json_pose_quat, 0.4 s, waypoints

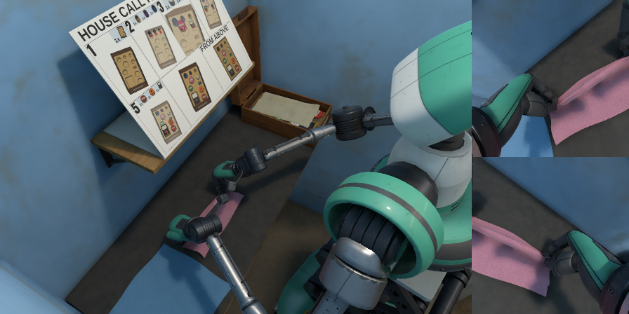R 504 174 27, -2 6 -100, 98 20 -1, 0, tips 16 43 122, 24 54 125, 6 55 124, -10 43 56, -22 42 51. L 461 367 29, 1 -6 -100, -98 -20 0, 0, tips 14 -38 126, 23 -50 125, 5 -49 126, -10 -43 56, -22 -42 51. Base. Camera 33 573 912, 47 -46 -76, -72 -69 -3
{"right": {"position": [0.504, 0.174, 0.027], "rotation": [0.027, -0.632, -0.774, -0.018], "gripper": 0.000, "thumb": [0.016, 0.043, 0.122], "index": [0.024, 0.054, 0.125], "middle": [0.006, 0.055, 0.124], "ring": [-0.010, 0.043, 0.056], "little": [-0.022, 0.042, 0.051]}, "left": {"position": [0.461, 0.367, 0.029], "rotation": [0.018, 0.774, -0.633, 0.022], "gripper": 0.000, "thumb": [0.014, -0.038, 0.126], "index": [0.023, -0.050, 0.125], "middle": [0.005, -0.049, 0.126], "ring": [-0.010, -0.043, 0.056], "little": [-0.022, -0.042, 0.051]}, "base": [0.000, 0.000, 0.000]}

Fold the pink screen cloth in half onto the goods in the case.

{"right": {"position": [0.505, 0.174, 0.027], "gripper": 0.014, "thumb": [0.015, 0.030, 0.124], "index": [0.024, 0.065, 0.125], "middle": [0.006, 0.066, 0.125], "ring": [-0.010, 0.041, 0.062], "little": [-0.021, 0.039, 0.056]}, "left": {"gripper": 0.011, "thumb": [0.015, -0.031, 0.124], "index": [0.024, -0.065, 0.126], "middle": [0.006, -0.064, 0.125], "ring": [-0.010, -0.041, 0.062], "little": [-0.021, -0.039, 0.056]}}
